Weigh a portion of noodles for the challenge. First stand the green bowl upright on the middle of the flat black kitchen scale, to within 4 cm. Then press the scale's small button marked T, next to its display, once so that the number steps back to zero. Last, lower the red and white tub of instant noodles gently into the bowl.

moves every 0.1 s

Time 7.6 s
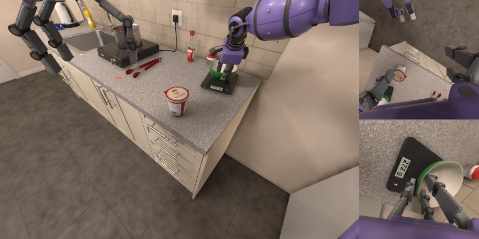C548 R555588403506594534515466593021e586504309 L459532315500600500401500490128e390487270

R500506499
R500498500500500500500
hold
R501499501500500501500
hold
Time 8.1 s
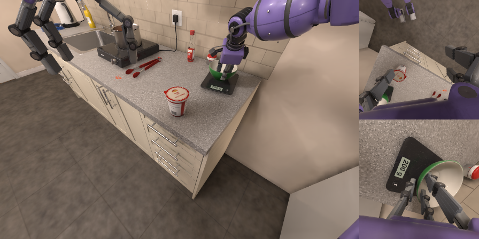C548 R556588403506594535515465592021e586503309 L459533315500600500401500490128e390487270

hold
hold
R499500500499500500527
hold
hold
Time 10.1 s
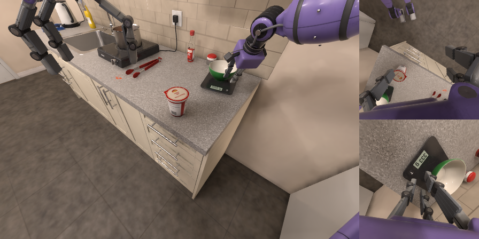C548 R563585388497591541495459591013e604499295 L459533315500600500401500490128e389487270

R506524499501496500500
R502517503
R500509504
R500504501
R500501500500500500500
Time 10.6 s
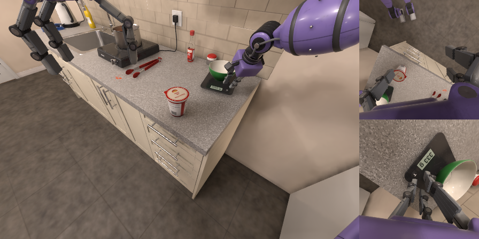C548 R564591389497591542493458591014e605502296 L459533315500600500401500490128e390487270

hold
R500500500
R500500500
R498501500
R496502501
R496503501
R496503501
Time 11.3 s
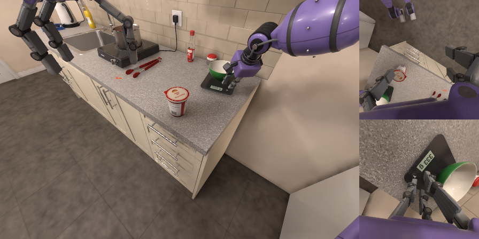C548 R563592389497591541493458591014e604502297 L459533315500600500401500490128e390487270

R496503501
R497503501
R497503500
R496503500
R496503501
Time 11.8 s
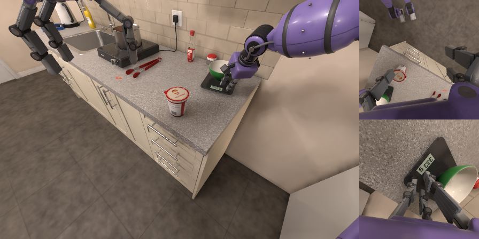C548 R561594389497591542493458591014e602503298 L459533315500600500401500490128e390487270

R497503501
R499504500
R500505500
R500505500
R500505500
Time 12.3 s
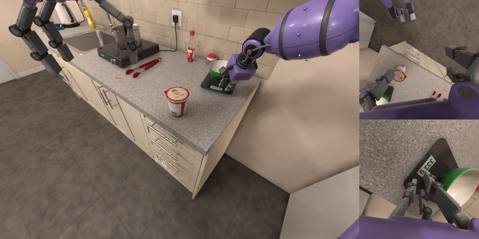C548 R560596390497591541493458591014e602504299 L459533315500600500401500490128e390487270

R500505500
R500505500
R500506500
R500507500
R500500501
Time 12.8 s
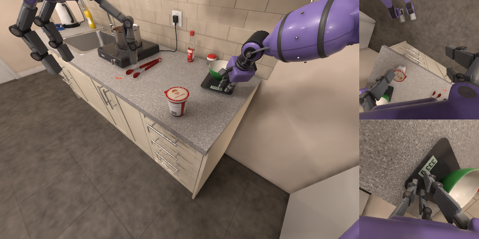C548 R560598390497591542493458591013e602505300 L459533315500600500401500490128e390487270

hold
hold
hold
hold
hold
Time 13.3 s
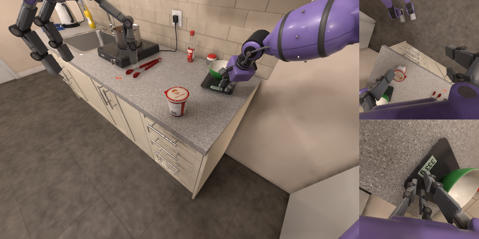C548 R560597390497591542493458591013e602504300 L459533315500600500401500490128e390487270

R500496498
R501489495
R501481492
R500476490
R500479492
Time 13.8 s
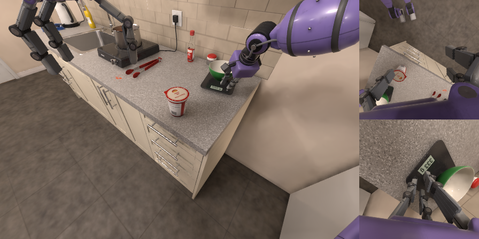C548 R560590386497591542493458590014e605501295 L459533315500600500401500490128e390487270

R501486495
R500494498
hold
hold
hold
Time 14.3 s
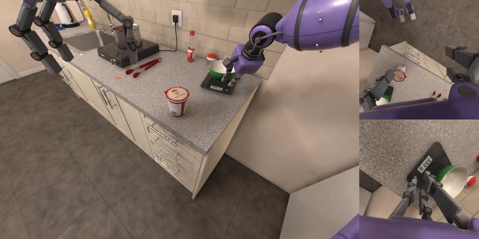C548 R560586385497591542493458591014e606500294 L459533315500600500401500490128e390487270

R495498496499501502523
R489496492498502504540
R480492487497504507540
R472489482495505510540e501494496
R466487478494506512540e500493496
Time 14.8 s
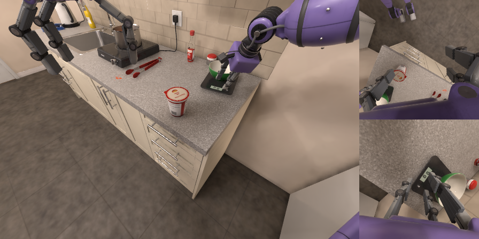C548 R550582378487592537504464593048e607499292 L459533315500600500401500490128e390487270

R464487476494507514540e501494496
R463487475493507514540
R463486475493507514540
R463487475493507514540
R463486476493507514540
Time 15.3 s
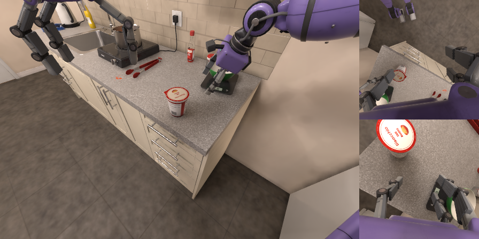C548 R529575364468590528525479595094e608497290 L459533316500600500401500490128e390487270

R463485476493507514537e500496497
R463486476494506514500e500495497
R465487477494506513500
R469488480494506512500
R478491485496504509500
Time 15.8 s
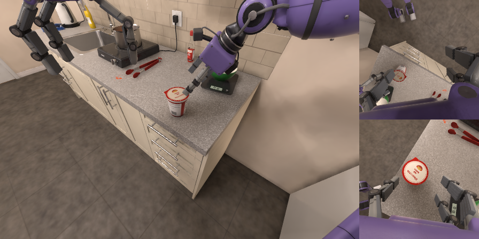C548 R511568353451584524539496592103e607495290 L459533315500600500401500490128e390487270

R486494490498502506500
R493497495499501503500
hold
hold
hold
R497503500
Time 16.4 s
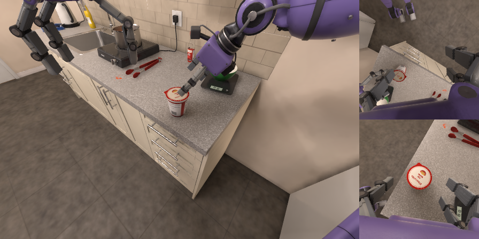C548 R508566350448582523541500591124e607495289 L459533315500600500401500490128e390487270

R494506500
R490511501
R487516502
R485520503e484500514
R485521505e482500515
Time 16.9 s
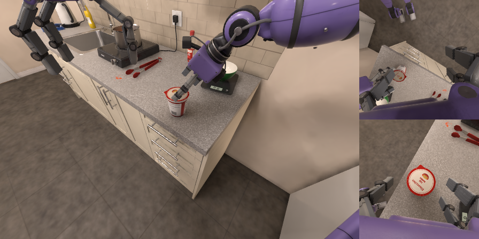C548 R502573351448582523541500591124e602495295 L459533315500600500401500490128e390487270

R486520506
R489518505500500500492
R493513503
R495508502
R498504501
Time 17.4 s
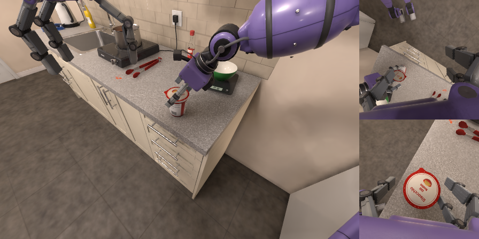C548 R496582353448582523541500591116e595497301 L459533315500600500401500490128e390487270

R499501500
hold
R500500500500500500460
hold
hold
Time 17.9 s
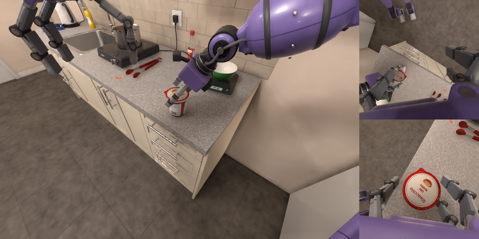C548 R496582353448582523541500591094e595497301 L459533315500600500401500490128e390487270

hold
hold
hold
hold
hold
R500495500500501500500
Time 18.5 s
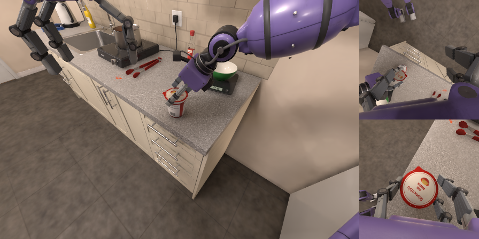C548 R496582353448582523541500591086e595497301 L459533315500600500401500490128e390487270

R501489501500503500500
R506479507500507500500
R512472514500511500500
R520470522500513500500e506487488
R526472529500514500500e507489488
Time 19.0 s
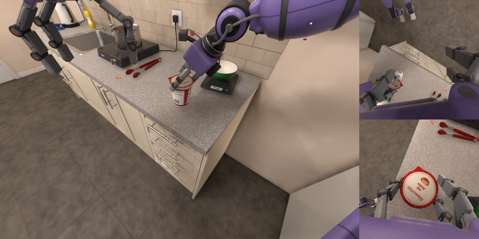C548 R503569361453582532557501582086e597491296 L459533315500600500401500490128e390487270

R529473532500515500500e506492490
R530473533501515500500e505494492
R531476534501515500500e502493494
R532482535500516500500e499495498
R533489537500516499500
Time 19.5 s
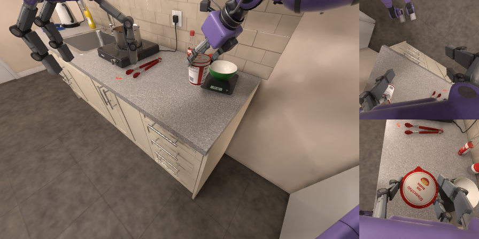C548 R518557378463582543577501564086e599488293 L459533315500600500401500490128e390487270

R534494538501516499500
R535497538501515500500
R534499537501515500500
R534501537500515499500
R535500538501515499500e487502511
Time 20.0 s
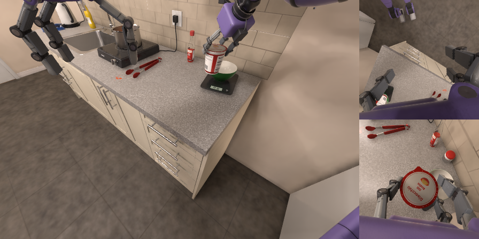C548 R540556401479582552593501537086e596490297 L459533315500600500401500490128e390487270

R535500538501515500500e485503512
R534501537501515500500
R531507534501515499500
R527513529501513499500
R517520519501508499500
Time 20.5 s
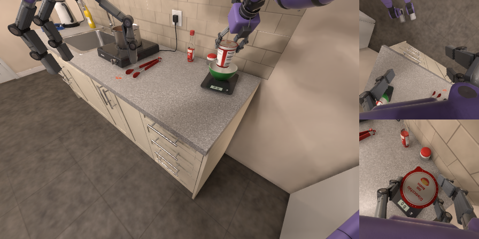C548 R556558418492582556599501513086e588495304 L459532315500600500401500490128e390487270

R508525510
R503526503
R501523500
R499517499
R499512499
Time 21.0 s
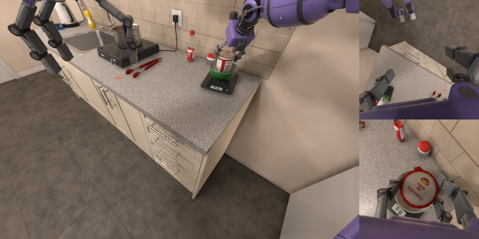C548 R558571420494582557599500510086e587500307 L459532315500600500401500490128e390487270

R499505500
hold
hold
hold
R500501500
R500504500
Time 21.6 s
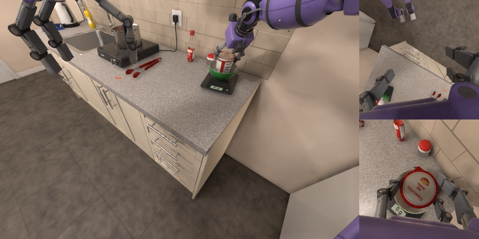C548 R558572420494582557599500510086e587501308 L459532315500600500401500490128e390487270

R500505500
R500505500
R500505500
R500505499
R500505499
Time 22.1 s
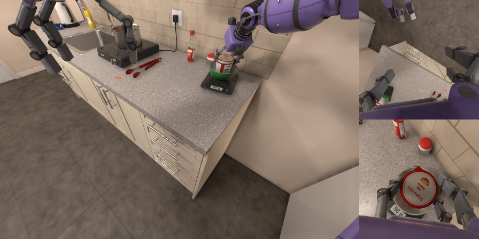C548 R558575420494582557599500510086e587502308 L459532315500600500401500490128e390487270

R500506500
R500500500
hold
hold
hold
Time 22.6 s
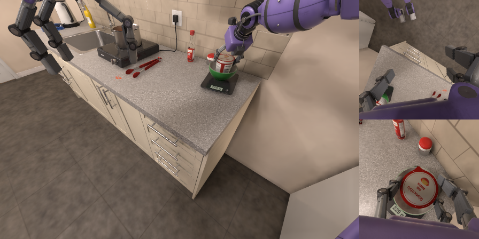C548 R558575420494582557599500510086e587502308 L459533315500600500401500490128e390487270

hold
hold
R500500500500500500526
hold
hold
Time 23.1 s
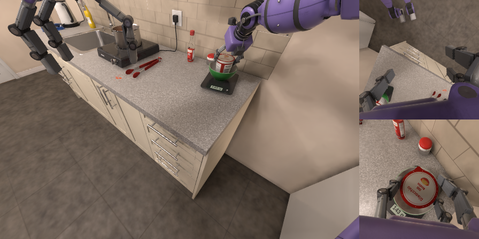C548 R558575420494582557599500510086e587502308 L459532315500600500401500490128e390487270

hold
hold
hold
hold
hold
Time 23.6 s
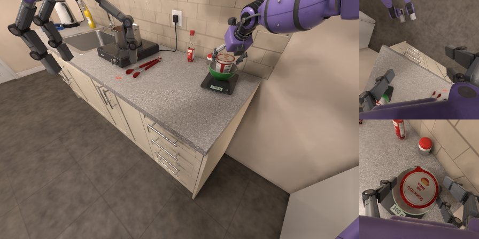C548 R558575420494582557599500510112e587502308 L459532315500600500401500490128e390487270

hold
R500497498
R500492495
R501484489
R503477482
R503475475e521485480
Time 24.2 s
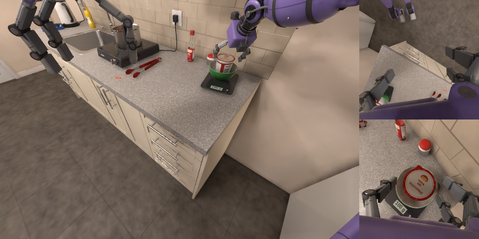C548 R558568415494582557599500510112e591497304 L459533315500600500401500490128e390487270

R504477468e526487476
R505484460499500500500e532494472
R505492453e536500469
R505497451e535503468
R504498454e532508470
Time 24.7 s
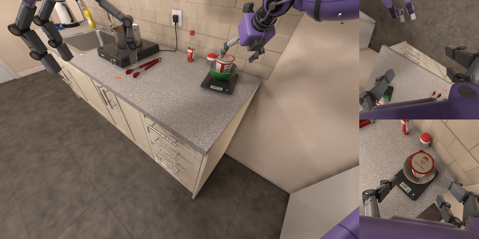C548 R561561393494581558599500510112e609494287 L459532315500600500401500490128e390487270

R504501463
R503502475
R501501487
hold
hold
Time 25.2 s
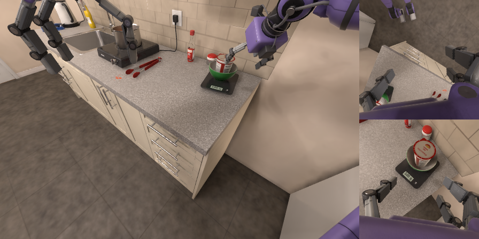C548 R562561381494582557599500510112e617497279 L459532315500600500401500490128e390487270

hold
hold
hold
R500500500
hold
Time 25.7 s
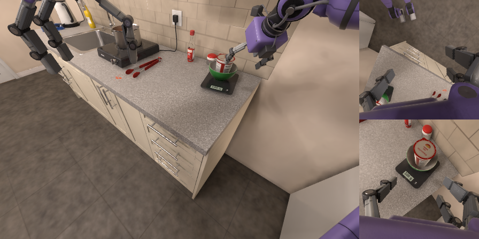C548 R562561381494582557599500510112e616497280 L459532315500600500401500490128e390487270

hold
hold
hold
hold
hold
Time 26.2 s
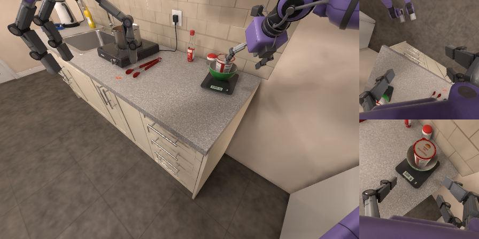C548 R562561381494582557599500510112e616497280 L459532315500600500401500490128e390487270

done
